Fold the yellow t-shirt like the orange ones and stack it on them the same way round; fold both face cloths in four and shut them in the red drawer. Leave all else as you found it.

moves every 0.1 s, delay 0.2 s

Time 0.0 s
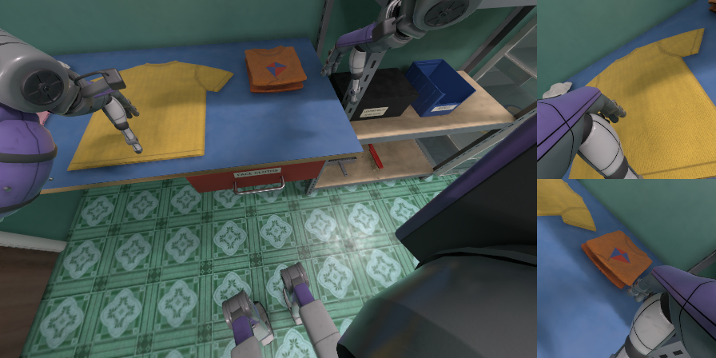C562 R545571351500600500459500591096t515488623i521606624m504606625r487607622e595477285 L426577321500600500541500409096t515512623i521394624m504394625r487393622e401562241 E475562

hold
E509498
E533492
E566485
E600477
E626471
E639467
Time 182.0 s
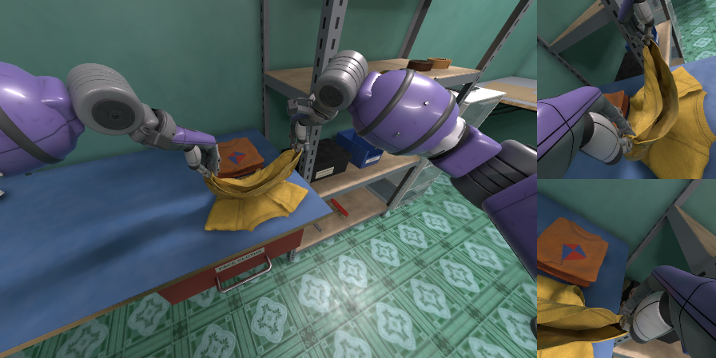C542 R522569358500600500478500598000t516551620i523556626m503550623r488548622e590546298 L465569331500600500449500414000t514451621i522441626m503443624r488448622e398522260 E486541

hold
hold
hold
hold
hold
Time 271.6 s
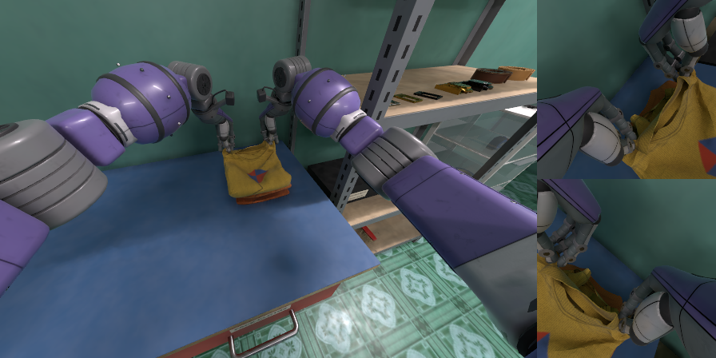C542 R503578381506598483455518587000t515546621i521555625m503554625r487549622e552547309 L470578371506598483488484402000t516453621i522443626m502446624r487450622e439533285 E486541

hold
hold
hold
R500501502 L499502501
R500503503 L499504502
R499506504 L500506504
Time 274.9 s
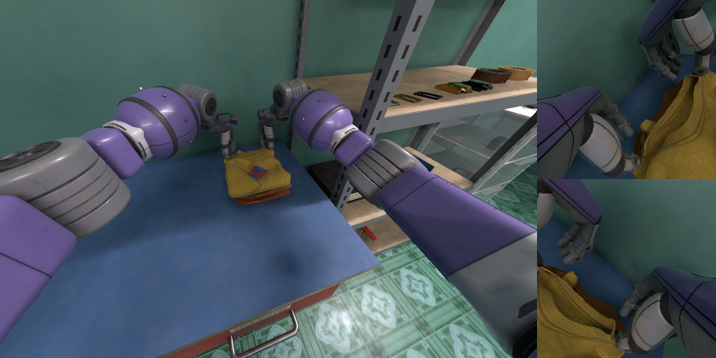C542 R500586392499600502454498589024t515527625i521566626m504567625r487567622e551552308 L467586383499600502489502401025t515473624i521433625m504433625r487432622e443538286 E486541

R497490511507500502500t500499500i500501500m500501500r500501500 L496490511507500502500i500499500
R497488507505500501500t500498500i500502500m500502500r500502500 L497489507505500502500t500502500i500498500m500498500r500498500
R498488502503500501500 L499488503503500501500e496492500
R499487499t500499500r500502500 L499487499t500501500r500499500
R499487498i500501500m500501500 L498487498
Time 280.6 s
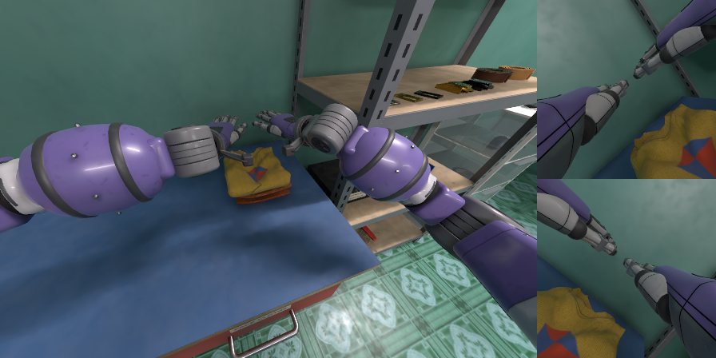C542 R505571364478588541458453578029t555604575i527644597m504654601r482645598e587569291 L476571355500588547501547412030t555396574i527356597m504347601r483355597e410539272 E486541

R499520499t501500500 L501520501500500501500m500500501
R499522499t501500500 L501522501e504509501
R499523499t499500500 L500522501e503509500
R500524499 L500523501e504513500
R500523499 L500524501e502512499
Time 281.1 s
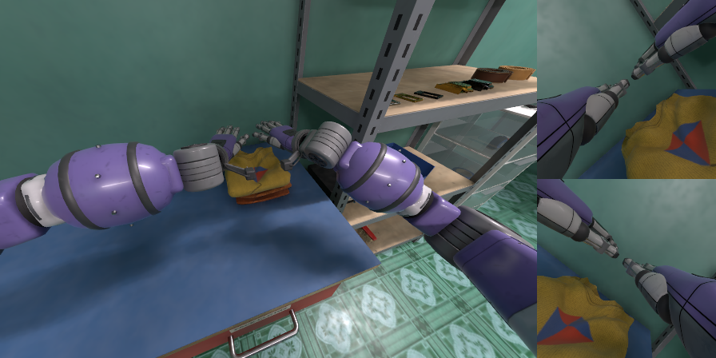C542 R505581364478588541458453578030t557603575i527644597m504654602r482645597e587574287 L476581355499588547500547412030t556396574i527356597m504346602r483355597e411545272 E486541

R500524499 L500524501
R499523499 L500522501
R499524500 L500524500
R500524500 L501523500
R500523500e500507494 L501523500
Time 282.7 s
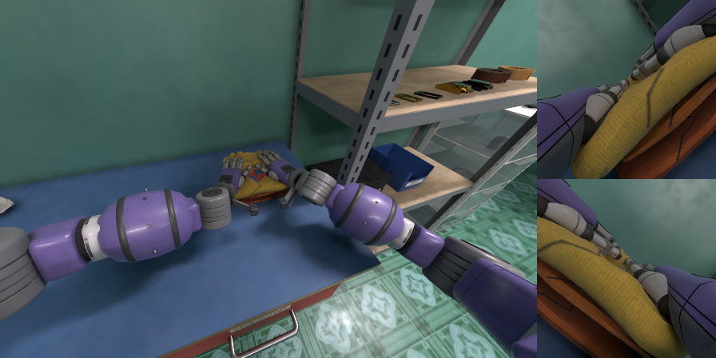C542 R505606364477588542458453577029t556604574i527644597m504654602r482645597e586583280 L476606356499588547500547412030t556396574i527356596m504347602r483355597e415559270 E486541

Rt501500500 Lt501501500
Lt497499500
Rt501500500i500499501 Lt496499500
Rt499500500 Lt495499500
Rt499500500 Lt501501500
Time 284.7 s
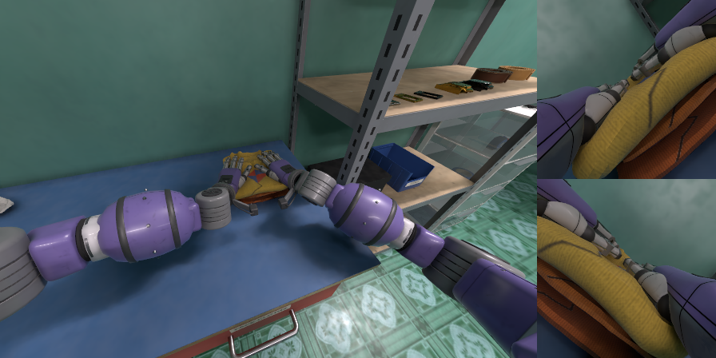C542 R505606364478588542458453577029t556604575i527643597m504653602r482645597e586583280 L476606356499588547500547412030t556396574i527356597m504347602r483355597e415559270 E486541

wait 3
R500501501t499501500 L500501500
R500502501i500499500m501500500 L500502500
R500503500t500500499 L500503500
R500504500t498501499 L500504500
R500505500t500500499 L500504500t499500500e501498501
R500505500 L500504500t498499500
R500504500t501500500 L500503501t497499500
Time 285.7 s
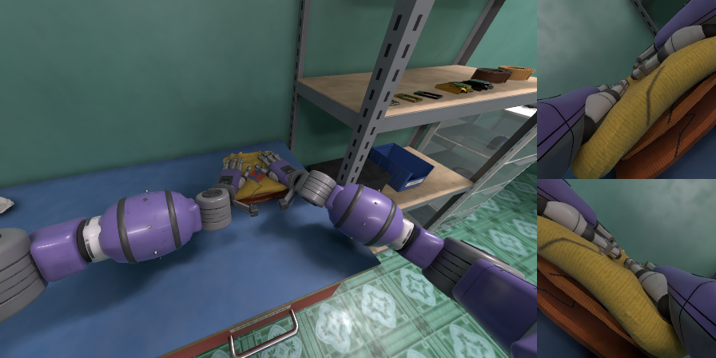C542 R505607364478588542458453577028t554604574i527643596m505653602r482645597e586583280 L476607356499588547500547412030t555396574i527356597m504346602r483355597e415559270 E486541

R500503500t501500501i500500501m499500500 L500503500t497499500
Lt497499500m500501500
hold
hold
hold
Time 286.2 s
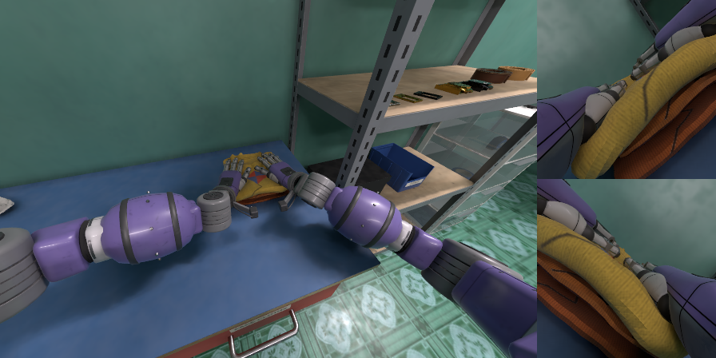C542 R505608364477588542458452577030t557604574i527644597m504654601r482645597e586584279 L476608356499588547500547412028t551395574i527356597m504347602r483355597e415559270 E486541

R500496500t499500501i500499501 L500495501
R500489500 L500488501
R500481501m500499501 L500479500
R500473500 L500472499499499500500t503501500
R500467499498500499500t501500500i500501499 L498465498498499500500t504501500m500499500e493477503
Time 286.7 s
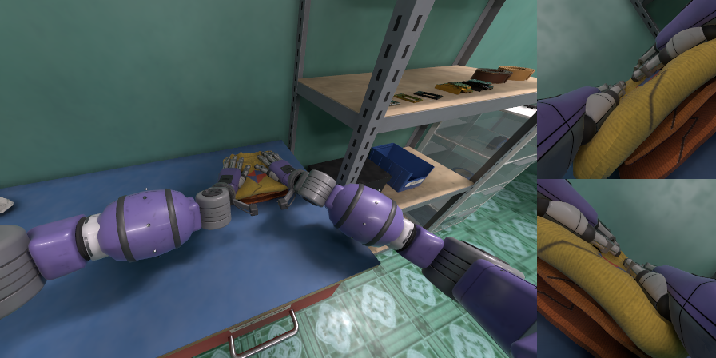C542 R505604364478588542458453577029t556604575i527643597m504653602r482645597e586582280 L476604356499588547500547412028t551395574i527357597m504347602r483355597e414557270 E486541

R500463497497500498500m500501500 L495462495496500500500t504501500e490472502
R501461492495500498500t499501499 L490461489495500500500e485471497
R502463486494500497500 L486465482494500500500e482473492
R504468483494500497500t501500500m500501499 L484470479493500500500
R506473481494499497500m500501498 L483474478492500500500
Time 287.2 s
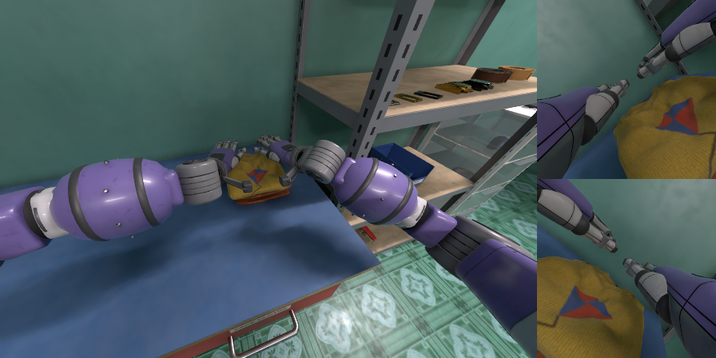C542 R505585360481591536457459580029t556604574i527644597m504654602r482645597e588573287 L472585351499591541501541409030t555396574i527357597m504346602r483355597e408544269 E486541

R507477478493499496500t499500500 L483478476492500500500
R508479475493499496500 L483480474492500500500
R510481471493499496500t499500500m500501498 L481482471492500500500
R511484469493498496500m500501498 L481484469492500500500e481483479
R511488470494498496500m500502497e511485500 L481488470493500500500e483485477
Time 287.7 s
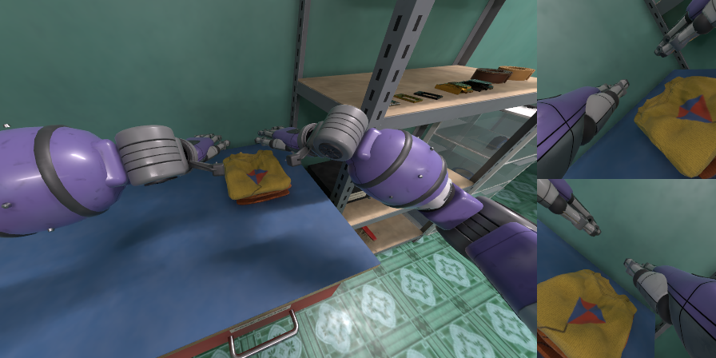C542 R510573347486596525453472584028t555604574i527644596m504652604r482645597e592566289 L463573337499596528501528404029t555396574i527357597m504346602r483355597e398535261 E486541

R510492471494499497500 L483492473493500500500
R508495477495500498500m500503496 L487496479495500500500
R506498483496500498500 L490499484496500500500
R503499491 L495499492
hold
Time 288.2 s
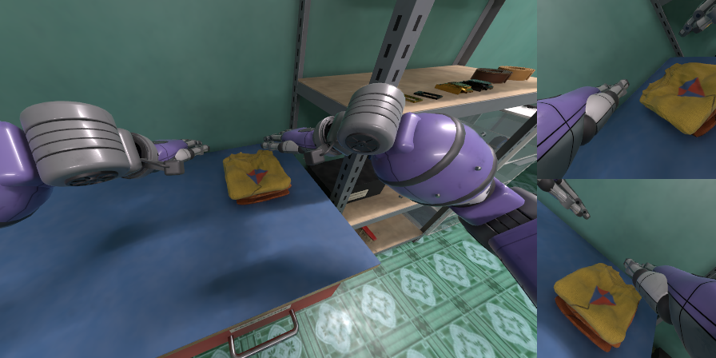C542 R515569333491598515450482585028t555604574i527644596m504651606r482645597e596561288 L454569323499598518501518402029t555396574i527357597m504346602r483355597e390530251 E486541

hold
hold
L500500500
Lt511508504i499505505m500503502
Lt523533521i497516516m500513512r501506506
Lt514562538i496525521m500529519r502516515
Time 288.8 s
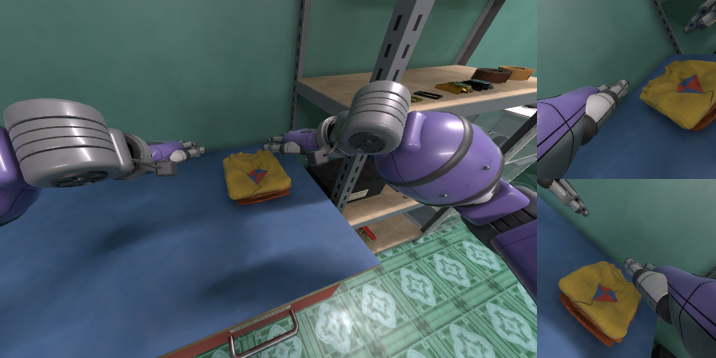C542 R515569332491598515450483585028t555604574i527644596m504651606r482645597e597560288 L454569323499598517501517402030t556396574i527357597m504346602r483355597e390530250 E486541

Lt479585545i496531520m500532517r504524518
Lt441585529i497523512m500532511r504528516
Lt450555511r502518509
Lt468528499r501513505
Lt488510497
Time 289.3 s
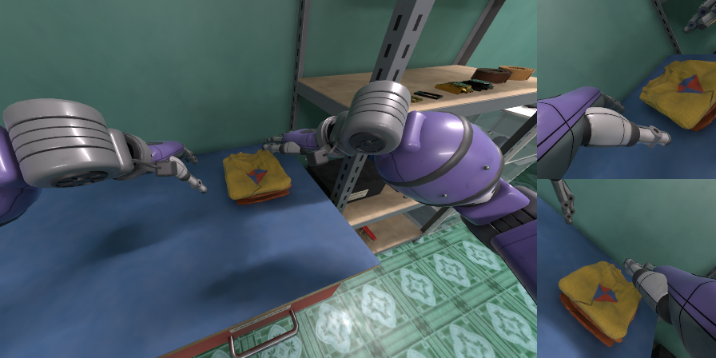C542 R515569332491598515450483585028t555604574i527644596m504651606r482645597e597560288 L454569323499598517501517402090t536496626i521393623m504388625r487385619e390530250 E486541

Rm500501498 Lt494504499
Rt507495503i499496504m500501499r500500501
Rt522473517i497486514m500492507r501496505 Lt499500500
Rt518444535i496474522m500476515r503487512
Rt488419545i496474519m500463516r504474519
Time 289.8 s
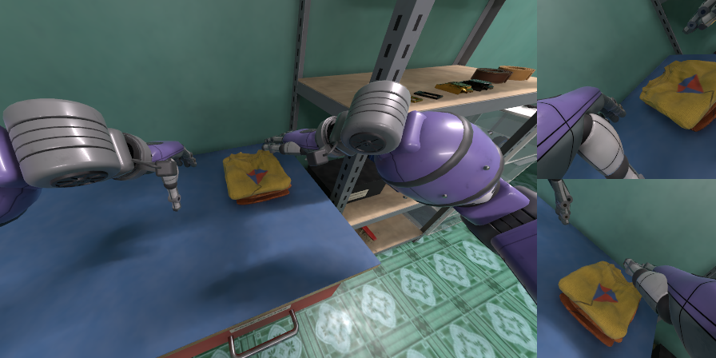C542 R515569332491598515450483585031t565597579i526638602m504648609r482644598e597560288 L454569323499598517501517402096t516512623i521394624m504393625r487393622e390530250 E486541

Rt442411532i497477513m500467509r504470518
Rt448439515i498486507r502482510
Rt464467499r501487505
hold
Rt493496498
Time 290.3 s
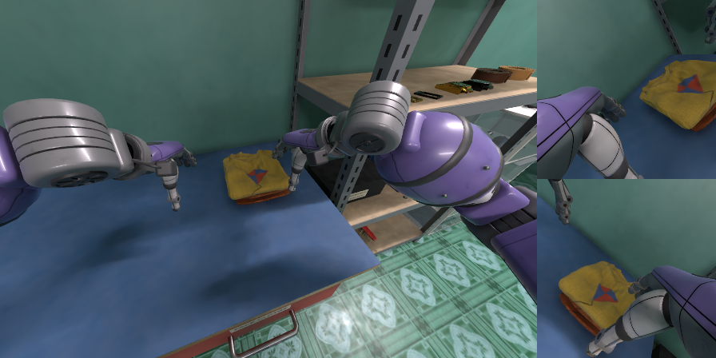C542 R515569332491598515450483585096t522492625i521607624m504607625r487611620e597560288 L454569323499598517501517402096t515512623i521394624m504393625r487393622e390530250 E486541

E504499
E521495
E551487
E585477
E615469
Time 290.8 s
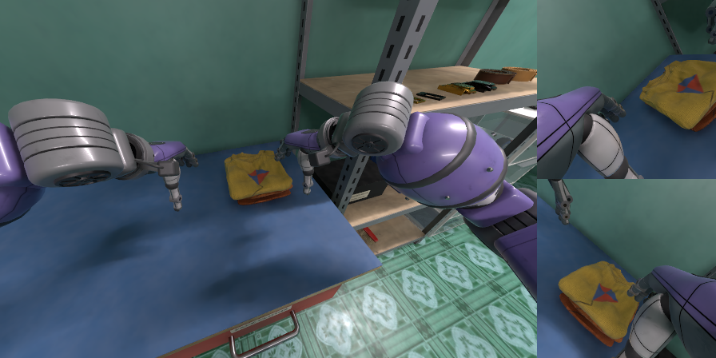C541 R523570331492598516457483589096t515488623i521606624m504607625r487607622e601561281 L462569326501598517493517402096t515512623i521394624m504393625r487393622e392530259 E490540

E633464
E640462
E630465
E608471
E575480
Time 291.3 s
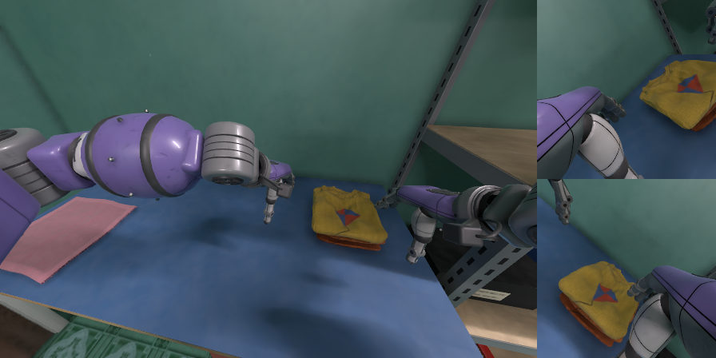C530 R581574295504598517521483596096t515488623i521606624m504607625r487607622e612565207 L530573328511598513434517427096t515512623i521394624m504393625r487393622e434534318 E528530

hold
hold
hold
hold
hold
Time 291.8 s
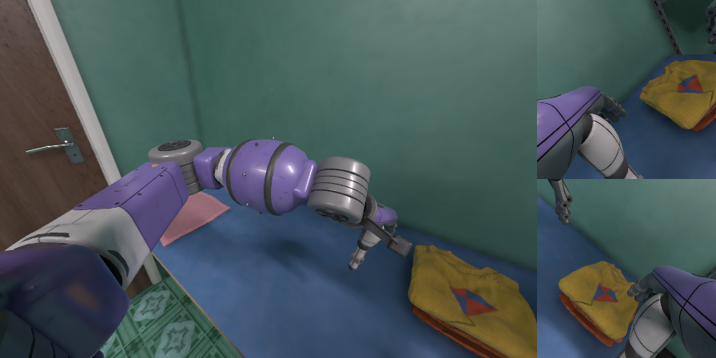C526 R596575272508598516545483588096t515488623i521606624m504607625r487607622e603566179 L555575317514598510418517446096t515512623i521394624m504393625r487393622e460536332 E543526

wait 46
B500502500
B499505500
R500500500 B498508501
B498510501
B497512501
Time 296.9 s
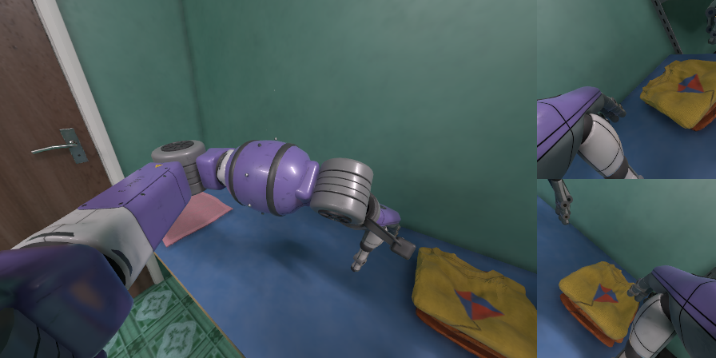C526 R596575271508598516545483588096t515488623i521606624m504607625r487607622e603566179 L556575317514598510418517446096t515512623i521394624m504393625r487393622e460536332 E543526

B497515502
B497517502
B496519502
B495521502
B495524502
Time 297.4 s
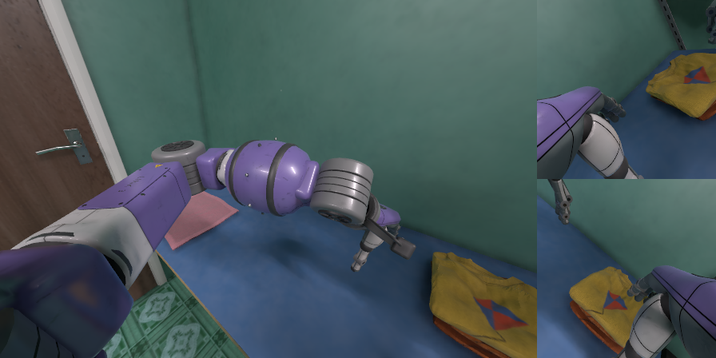C526 R596575271508598515545483588096t515488623i521606624m504607625r487607622e603566178 L556575317514598510418517446096t515512623i521394624m504393625r487393622e460536332 E543526

B495526502
B495527503
B494529503
B493531503
B493533503
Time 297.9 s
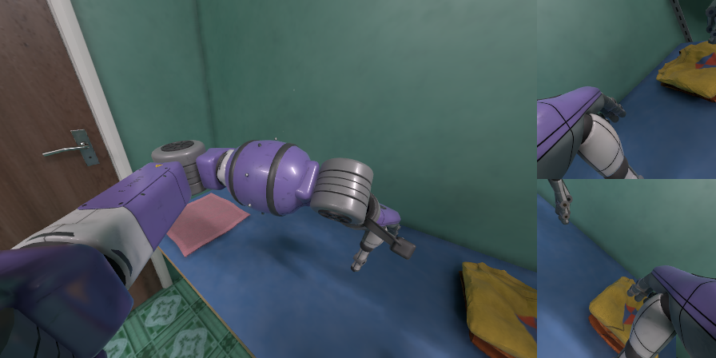C526 R596575271508598515545483588096t515488623i521606624m504607625r487607622e602566179 L556575317514598510418517446096t515512623i521394624m504393625r487393622e458536333 E543526

B493534504
B493535504
B492537504
B492538504
B492539504
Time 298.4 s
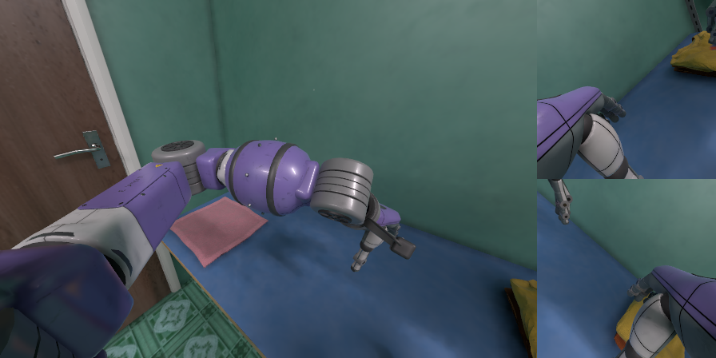C526 R596575271508598516545483588096t515488623i521606624m504607625r487607622e603566179 L556575317514598510418517446096t515512623i521394624m504393625r487393622e460536332 E543526

B492540504
B491540504
B491541504
B492541504
B492542504
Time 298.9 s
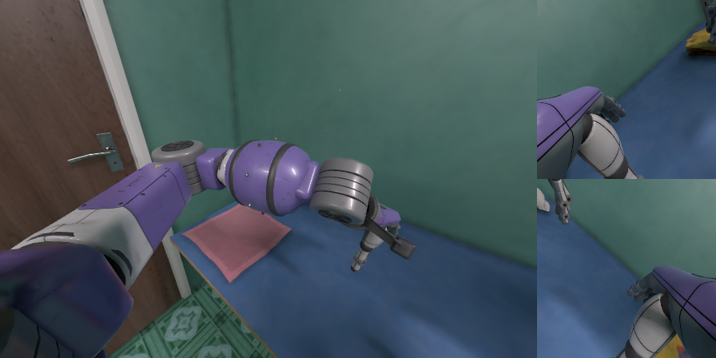C526 R596575271508598515545483588096t515488623i521606624m504607625r487607622e604566178 L556575317514598510418517446096t515512623i521394624m504393625r487393622e460536332 E543526

B491541504
B491541504
B491541504
B492540504
B492540504
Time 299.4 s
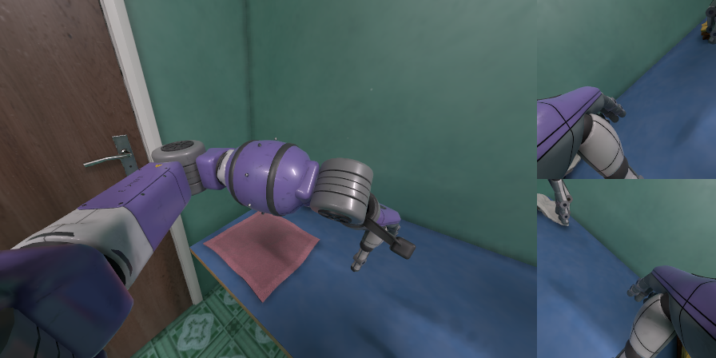C526 R596575271508598516545482588096t515488623i521606624m504607625r487607622e603566179 L556575317514598510418518446096t515512623i521394624m504393625r487393622e460536332 E543526

B492539504
B492538504
B492537504
B493536503
B493533503
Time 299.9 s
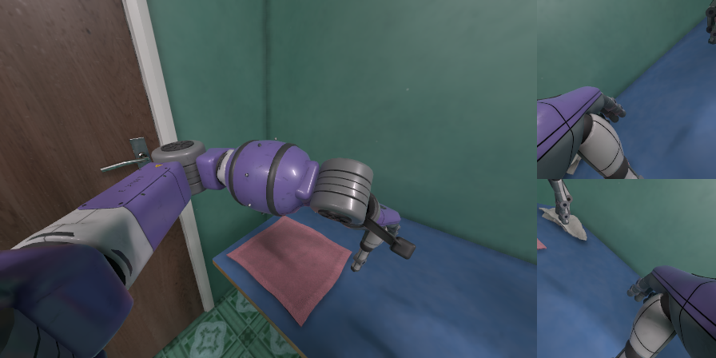C526 R596575271508598516545483588096t515488623i521606624m504607625r487607622e602566180 L556575317514598510418517446096t515512623i521394624m504393625r487393622e458536333 E543526

B493532503
B493531503
B494530503
B494528503
B495526503
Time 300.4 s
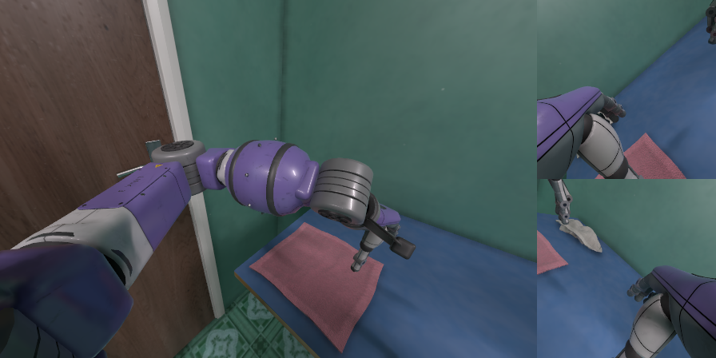C526 R596575271508598515545483588096t515488623i521606624m504607625r487607622e604566178 L556575317514598510418518446096t515512623i521394624m504393625r487393622e460536332 E543526

B495523502
B496521502
B496519502
B497517502
B497514501
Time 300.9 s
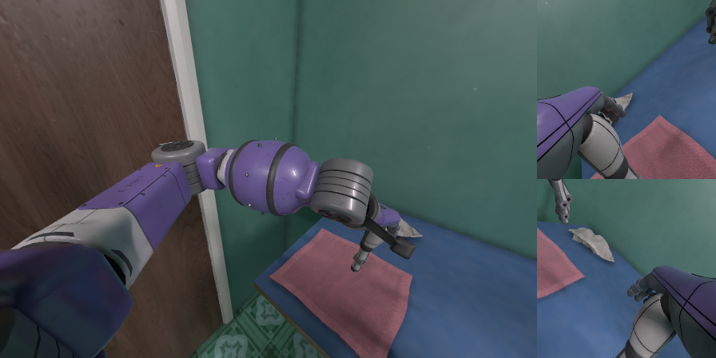C526 R596575271508598515545483588096t515488623i521606624m504607625r487607622e603566178 L556575317514598510418517446096t515512623i521394624m504393625r487393622e460536332 E543526

B497512501
B498510501
B499507501
B499504501
hold
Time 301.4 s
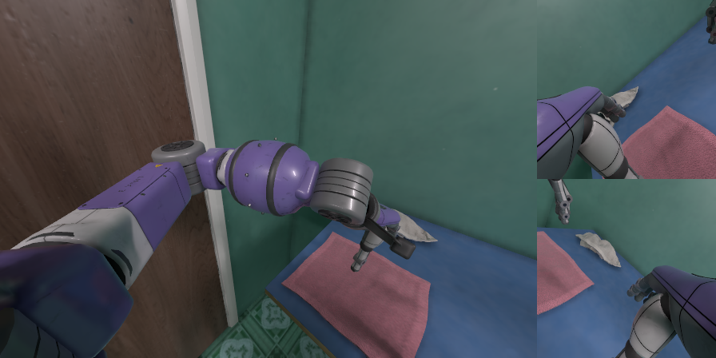C526 R596575271508598515545483588096t515488623i521606624m504607625r487607622e604566178 L556575317514598510418518446096t515512623i521394624m504393625r487393622e460536332 E543526

hold
hold
hold
hold
hold
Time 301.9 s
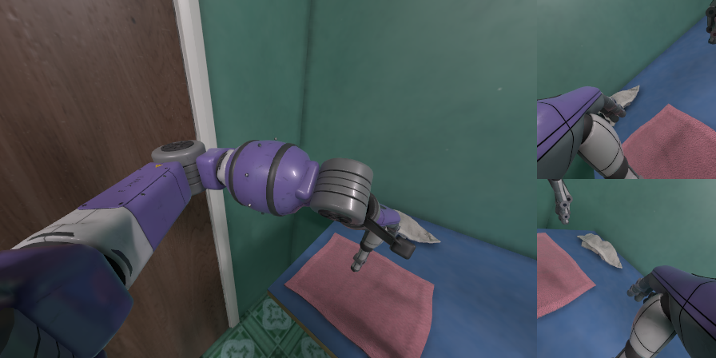C526 R596575271508598516545483588096t515488623i521606624m504607625r487607622e603566179 L556575317514598510418517446096t515512623i521394624m504393625r487393622e460536332 E543526

E494501
E473509
E441519
E413529
E402533
E413530
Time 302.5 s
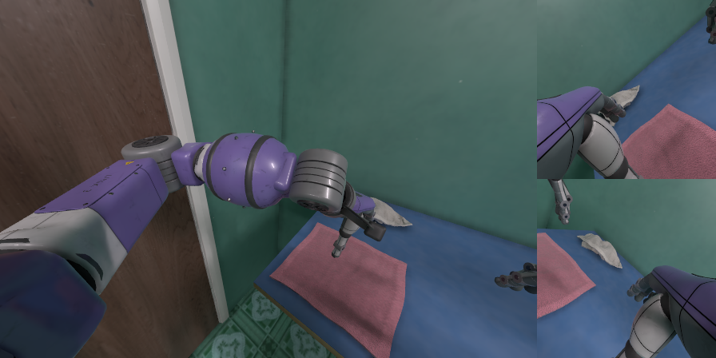C531 R582573293504598517522483596096t515488623i521606624m504607625r487607622e612565205 L532573328511598513433517428096t515512623i521394624m504393625r487393622e435534319 E529530

E443520
hold
hold
hold
hold
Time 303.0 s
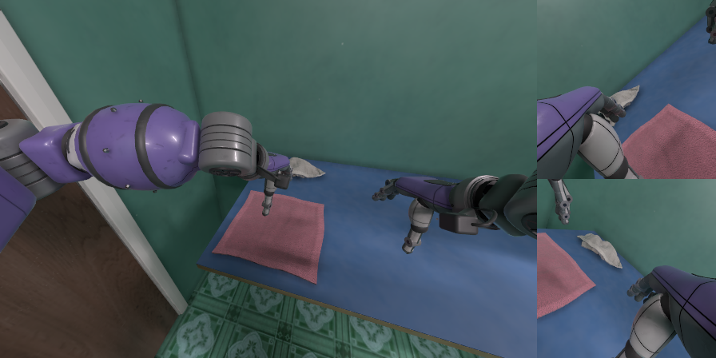C536 R563571312500598517498483598096t515488623i521606624m504607625r487607622e614563234 L506571333508598516453517413096t515512623i521394624m504393625r487393622e415532301 E515536

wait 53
Le502511501
Le502522501
Le504528501
Le506530501
Le507531500
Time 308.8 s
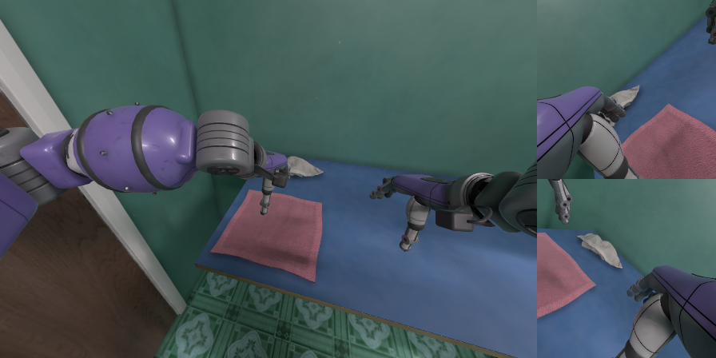C536 R563571312500598518497482598096t515488623i521606624m504607625r487607622e614563234 L506571333508598516454517413096t515512623i521394624m504393625r487393622e415539301 E514536

Le508530499
Le510531498
Le512531498
Le511524498
hold
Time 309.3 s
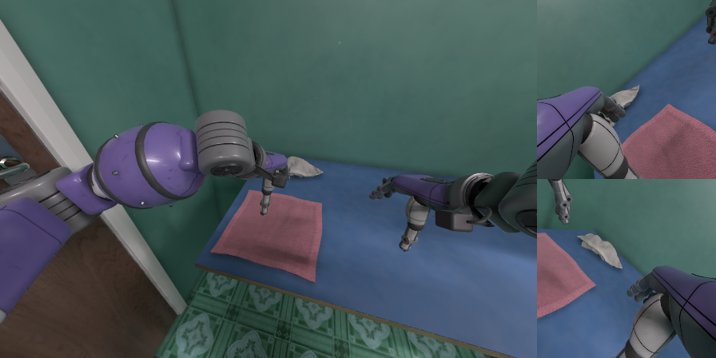C536 R563571312500598517497483598096t515488623i521606624m504607625r487607622e614563234 L506571333508598516454517413096t515512623i521394624m504393625r487393622e420556300 E514536

hold
hold
R493501500t500505502i500496501m500498500r500499500 L495501499t500499501i500503502m500502500r500501500
R486501500499500500500t500507502i500492501m500494500r500495500 L489501497t500496501i500508502m500506500r500505500
R476502500 L482502496499501501500t500495501
